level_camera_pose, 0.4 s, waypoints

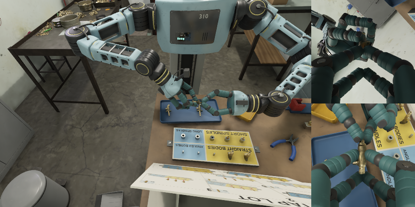R 102 466 417, 68 70 -24, -29 -5 -96, 4, tips 19 -12 131, 19 9 130, -19 3 129, -19 -6 129. L 145 436 394, -99 5 12, -6 65 -76, 0, tips 19 7 131, 19 -8 131, -19 -5 130, -19 6 130. Base. Camera 567, -4 74 67, 100 6 0
R526616354568570476471495404004t500500500i500500500m500500500r500500500 L536609349401505512494565424000t500500500i500500500m500500500r500500500 B500500500

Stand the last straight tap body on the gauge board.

R526616354568570476471495404000t500524486i501467477m500470477r500530478 L540608347t500491495i500513493m500512493r500487494
